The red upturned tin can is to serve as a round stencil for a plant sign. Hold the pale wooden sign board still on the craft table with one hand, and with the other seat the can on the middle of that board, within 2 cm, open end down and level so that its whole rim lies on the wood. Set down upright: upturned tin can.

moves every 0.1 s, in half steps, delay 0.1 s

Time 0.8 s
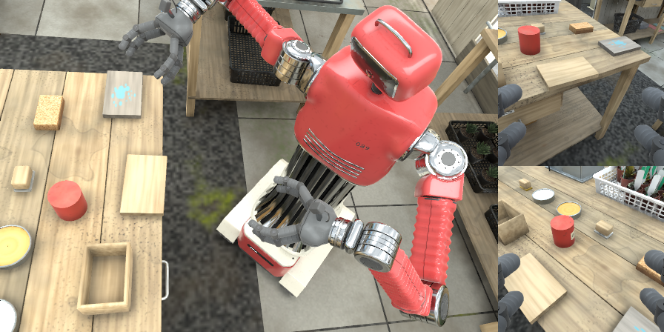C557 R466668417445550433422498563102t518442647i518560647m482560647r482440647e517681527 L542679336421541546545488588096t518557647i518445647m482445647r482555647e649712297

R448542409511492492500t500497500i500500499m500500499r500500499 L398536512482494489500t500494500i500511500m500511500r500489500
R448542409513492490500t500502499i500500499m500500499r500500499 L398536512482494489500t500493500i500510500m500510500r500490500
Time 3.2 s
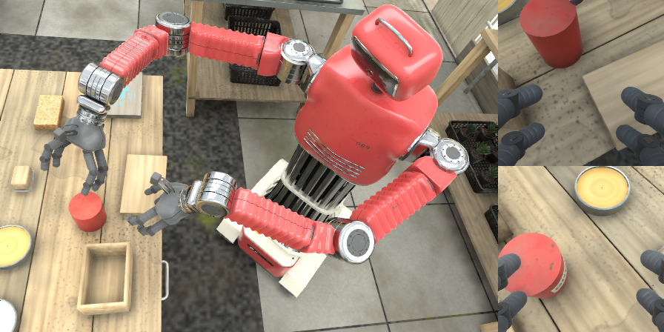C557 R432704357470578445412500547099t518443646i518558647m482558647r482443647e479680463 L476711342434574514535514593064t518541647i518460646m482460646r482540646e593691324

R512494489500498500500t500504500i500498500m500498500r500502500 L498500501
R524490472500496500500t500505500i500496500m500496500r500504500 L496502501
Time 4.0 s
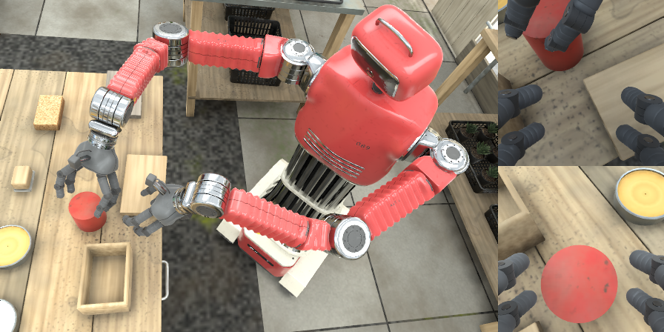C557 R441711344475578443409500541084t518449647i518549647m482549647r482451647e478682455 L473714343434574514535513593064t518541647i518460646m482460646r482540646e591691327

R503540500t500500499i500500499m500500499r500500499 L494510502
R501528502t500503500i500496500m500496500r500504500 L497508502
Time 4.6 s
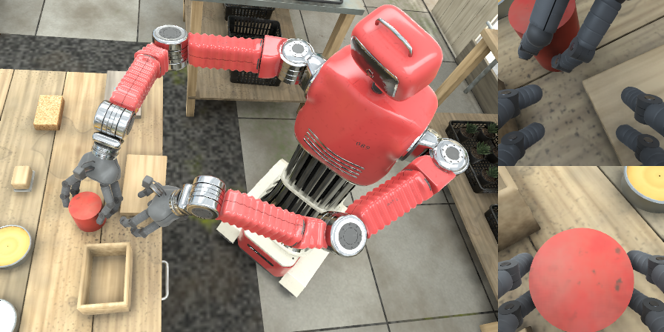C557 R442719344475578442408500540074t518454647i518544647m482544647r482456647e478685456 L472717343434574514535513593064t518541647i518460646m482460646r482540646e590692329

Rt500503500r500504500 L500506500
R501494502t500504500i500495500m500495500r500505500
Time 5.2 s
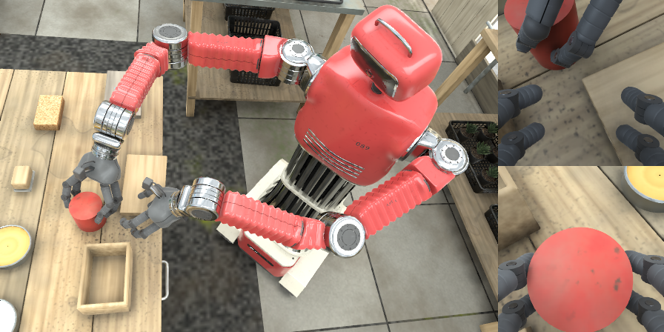C557 R442719344475578442408500540066t518459647i518541647m482541647r482459647e478685456 L472719343434574514535513593064t518541647i518460646m482460646r482540646e590694329

R501494502t500517497i500473494m500473494r500525495 L500498503
R504478505 L501506502
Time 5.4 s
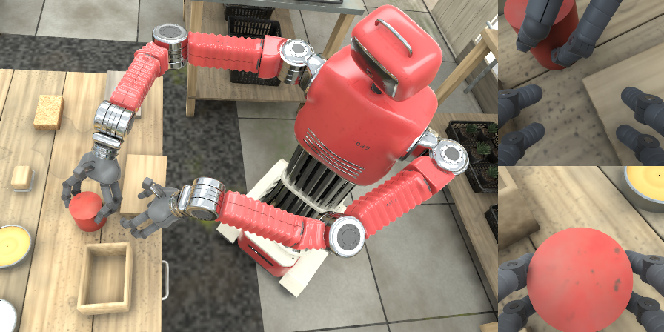C557 R442719344475578442408500540063t518460647i518539647m482539647r482460647e478685456 L472719343434574514535513593064t518541647i518460646m482460646r482540646e590694329

R506458511500496500500m500475495r500525495 L501514502
R517440530500490500500i500476495m500476495 L501518502
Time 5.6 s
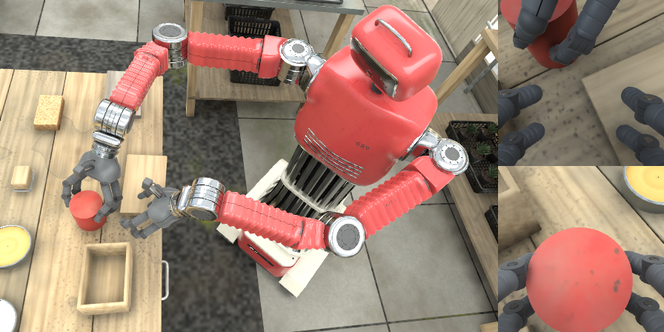C557 R442717345475578442408500540062t519460647i518538646m482538646r482461646e478684457 L471720343434574514535513593064t518541647i518460646m482460646r482540646e590694329

R530438550503482500500 L501514502
R544444567503476500500 L501508502
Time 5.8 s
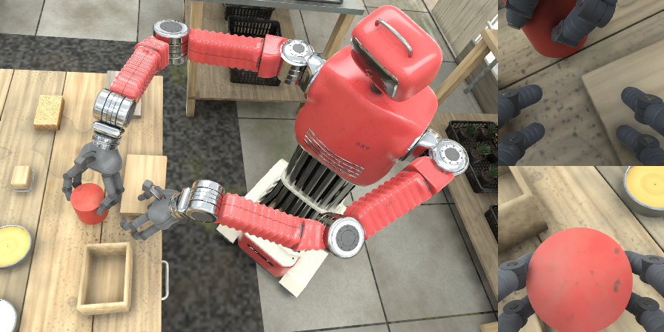C557 R444711348477578442407500536062t519460647i518538646m482538646r482461646e478682459 L471721343434574514535513593064t518541647i518460646m482460646r482539646e590695329

R555460576502474499500 Lr500502501
R563480580502474499500
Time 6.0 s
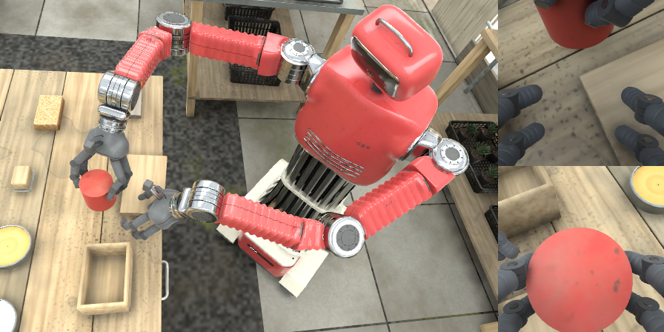C557 R449706355482579441404499528062t519460647i518538646m482538646r482461646e479681465 L471722344434574514535513593064t518541647i518460646m482460646r482539646e590695329

R569492578503474498500 L502506499497500500500r500503501
R571506564503476498500
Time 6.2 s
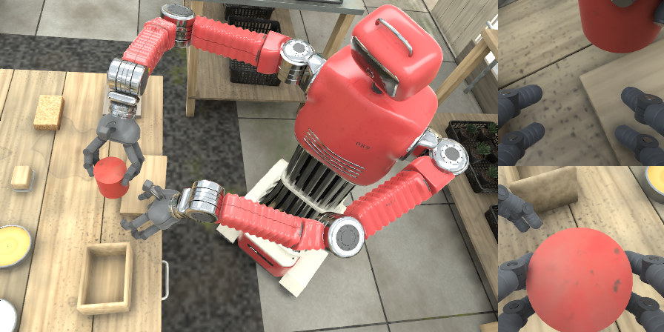C557 R456704363488579440402499519062t519460647i518538646m482538646r482461646e480680474 L472722344434574515535513593064t518541647i518460646m482460646r482538646e590695329

R572518548503480498500 Lr500504501
R562522528502486499500
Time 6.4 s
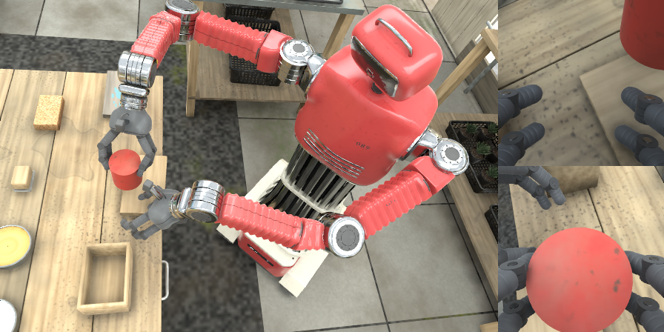C557 R463705369493579440401500511062t519460647i518538646m482538646r482461646e482680481 L472722344434574515535513593064t518541647i518460646m482460646r482538646e590695329

R544518512 Lr500505502
R521508501
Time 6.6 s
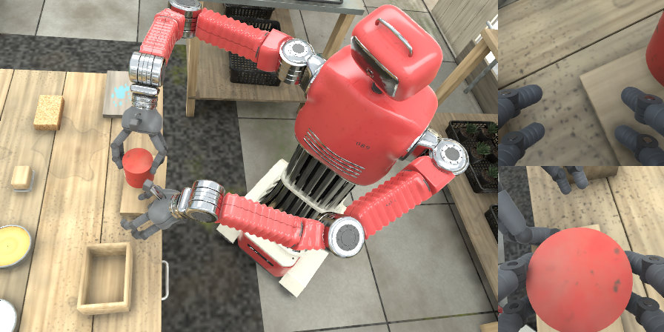C557 R469708372495580440400500507062t519460647i518538646m482538646r482461646e484680485 L472722344434574514535513593064t518541647i518460646m482460646r482538646e590695329

R507502500 Lr500506502
L500508500r500506501
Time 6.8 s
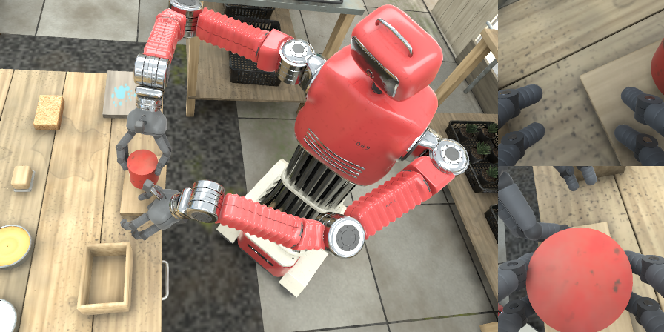C557 R471708372496580440400500507062t519460647i518538646m482538646r482461646e484681486 L472721344434574514535513593064t518541647i518460646m482460646r482539647e590695329

hold
hold
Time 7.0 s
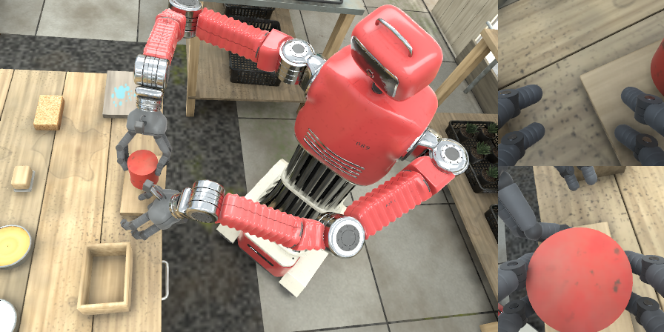C557 R471709371496580440400500507062t519460647i518538646m482538646r482461646e484681486 L472721343434574515535513593064t518541647i518460646m482460646r482539647e590695329

Lr500507501
R498498501
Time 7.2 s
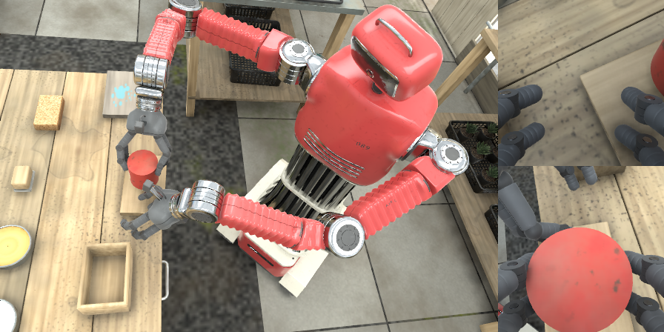C557 R471709371496580440400500507062t519460647i518538646m482538646r482461646e484681486 L472721343434574515535513593064t518541647i518460646m482460646r482539647e590695329

hold
Lr500508501
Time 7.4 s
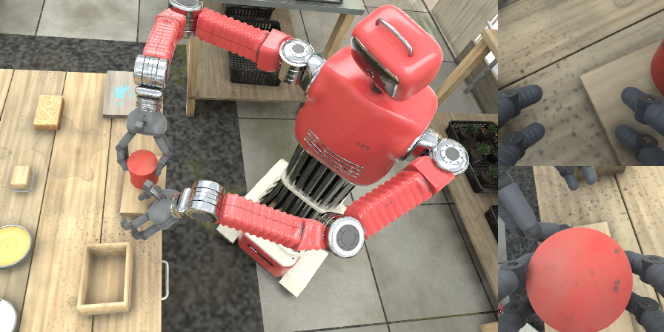C557 R471709371496580440400500507062t519460647i518538646m482538646r482461646e484681486 L472721343434574515535513593064t518541647i518460646m482460646r482539647e590695329

R500498500
hold
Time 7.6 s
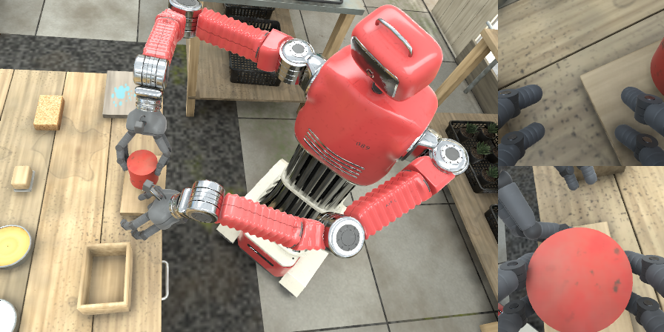C557 R471709371496580440400500507062t519460647i518538646m482538646r482461646e484681486 L472721343434574515535513593064t518541647i518460646m482460646r482539647e590695329

Lr500509501
R500506500
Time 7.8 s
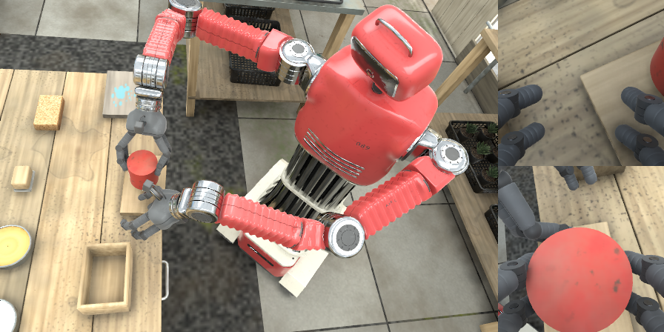C557 R471709371496580440400500507062t519460647i518538646m482538646r482461646e484681486 L472721343434574515535513593064t518541647i518460646m482460646r482539647e590695329

R500518500 L501504502
R500524500
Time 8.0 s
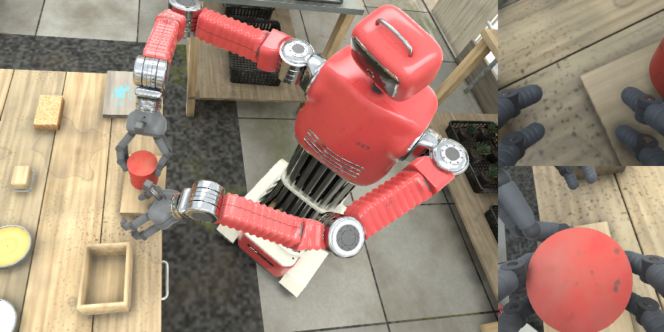C557 R471710371496580440400500507062t519460647i518538646m482538646r482461646e484681486 L472721343434574514535513593064t518541647i518460646m482460646r482539647e590695329

R500522500 Lr500509500
R500516500 Lr500509500
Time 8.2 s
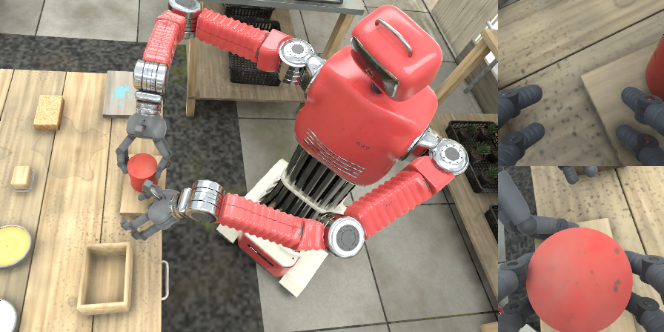C557 R470713371496580440400500507062t519460647i518538646m482538646r482461646e484681486 L472721343434574514535513593064t518541647i518460646m482460646r482540647e590695329

R500514500
R501508502 Lr500509500
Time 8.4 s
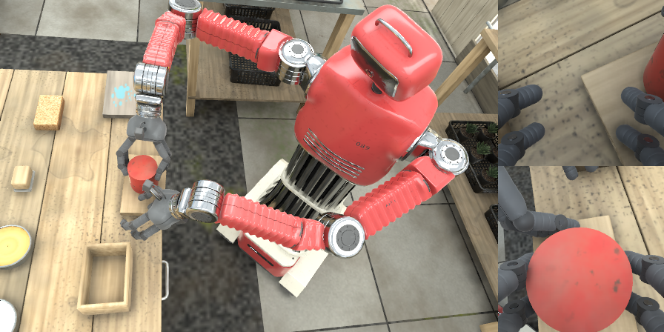C557 R470715371496580440400500507062t519460647i518538646m482538646r482461646e485682486 L471721343434574514535513593064t518541647i518460646m482460646r482540647e590695329

hold
hold
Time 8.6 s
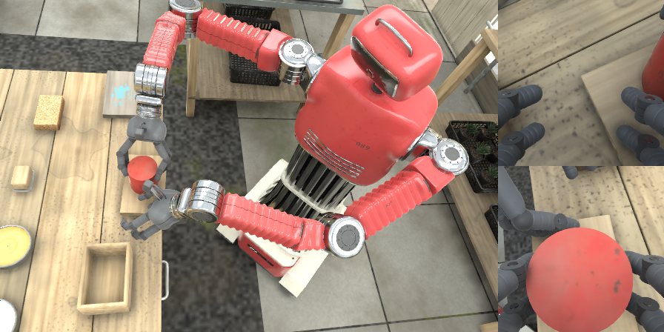C557 R470715371496579439400500507062t519460646i518538646m482538646r482461646e485682487 L472721343434574514535513593064t518541647i518460646m482460646r482540646e590695329

Rt500512498i500482497m500482497r500519497
Rt500504500i500494500m500494500r500506500 Lr500509501
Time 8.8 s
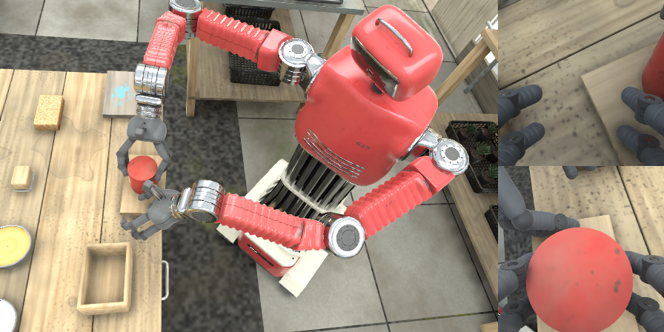C557 R470715371496579439400500507062t519460646i518538646m482538646r482461646e485682487 L472721343434574514535513593064t518541647i518460646m482460646r482540646e590695329

Rt500499500i500500501m500501500r500499500
Ri500501500
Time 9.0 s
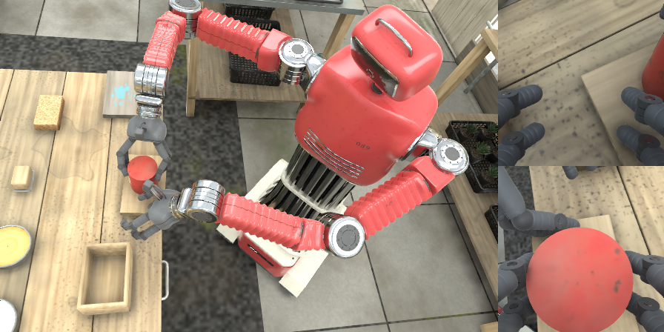C557 R470715371496579439400500507064t519459647i518539647m482539647r482460647e485682487 L472721343434574514535514593064t518541647i518460646m482460646r482540646e590695329

R498502501t500499500r500499500
Ri500500499m500501500
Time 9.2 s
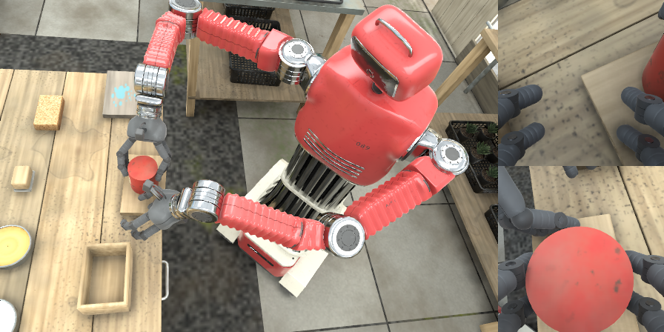C557 R470715371496580440400500507066t519458647i518540647m482540647r482459647e485682487 L472721343434574514535513593064t518541647i518460646m482460646r482541647e590695329

Rt500497500i500502500m500503500r500498500
Rt500493500i500508500m500508500r500493500
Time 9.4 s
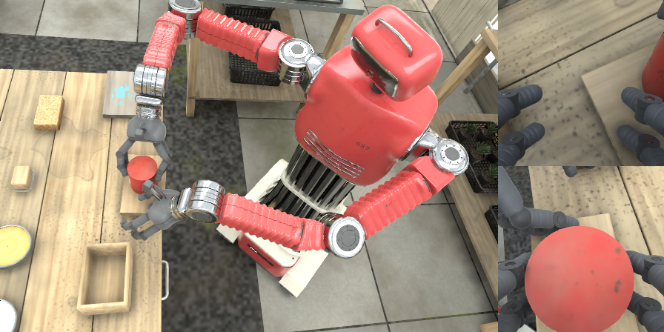C557 R470715371496580440400500507067t519458647i518540646m482541646r482458647e485682487 L472721343434574514535513593064t518541647i518460646m482460646r482541647e590695329

Rt500492500i500510500m500509500r500491500
Rt500495500i500507500r500494500
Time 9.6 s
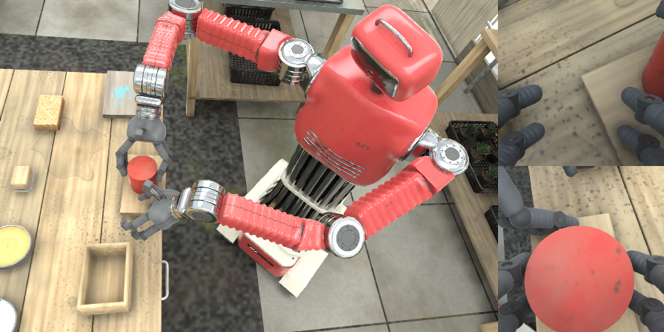C557 R470716371496580440400500507075t519453647i518545647m482545647r482455647e485682487 L472721343434574514535513593064t518541647i518460646m482460646r482541647e590695329

Rm500503500
hold
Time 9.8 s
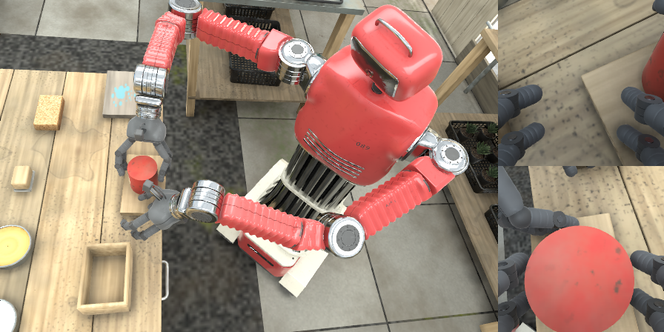C557 R470716371496580440400500507083t519450647i518549647m482549647r482451647e485682487 L472721343434574514535513593064t518541647i518460646m482460646r482541647e590695329

R501496502i500501500m500501500r500499500
R502484506t500498500i500502500m500502500r500498500
R501468514 L501502502
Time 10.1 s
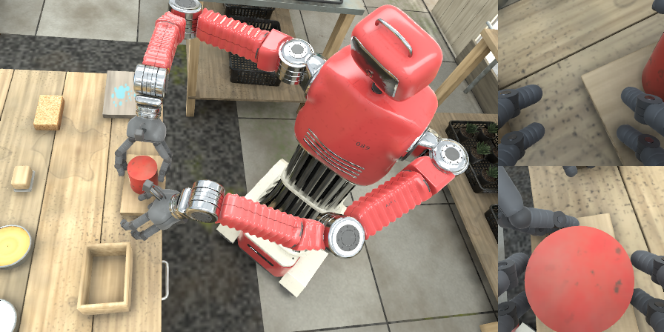C557 R470715371496580440400500507083t519450647i518549647m482550647r482451647e485682487 L472721343434574514535513593064t518541647i518460646m482460646r482541647e590695329

R502448526 L506488498
R503436538i500501500m500501500r500499500 L512470493
